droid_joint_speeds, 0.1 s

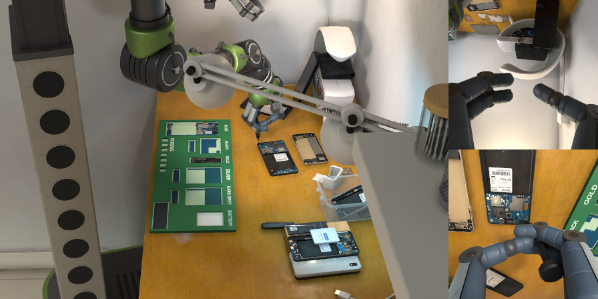R joints -39 -5 79 -29 -45 -129, 395 -6 53, -3 1 -100, -100 -8 3, 0, tips 0 4 125, 12 -2 128, -12 3 128. L joints -18 -31 128 -46 -57 -60, 438 165 303, 71 -29 -64, 35 94 -4, 24, tips 0 21 130, 12 -20 130, -12 -20 130. Torso joints 792. Base. Camera -116 -1398 1054, 23 78 -58, 96 -28 0

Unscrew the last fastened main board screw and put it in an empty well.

[-0.15, 0.34, -0.37, -0.28, -1.45, 2.01, 1.00, 0.000, 0.000, 0.000, 0.000, 0.000, 0.000, 0.000, 0.000, 0.000, 0.00, 0.00, 0.00, 0.00, 0.00, 0.00, 0.81, 0.000, 0.000, 0.000, 0.000, 0.000, 0.000, 0.000, 0.000, 0.000, 0.000, 0.000, 0.000, 0.00]
